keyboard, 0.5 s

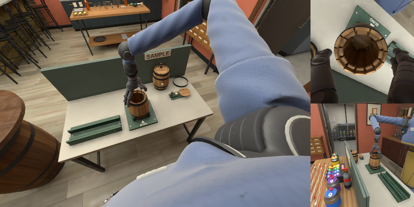R -142 651 577, 1 100 1, -66 1 -75, 152, tips 0 -98 173, 15 96 175, -15 97 175. Base. Camera 891, 0 79 62, 100 0 0

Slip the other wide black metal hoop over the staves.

> d63 r53 w25 thumb 0 -8 -5 index 0 8 -5 middle 0 8 -6
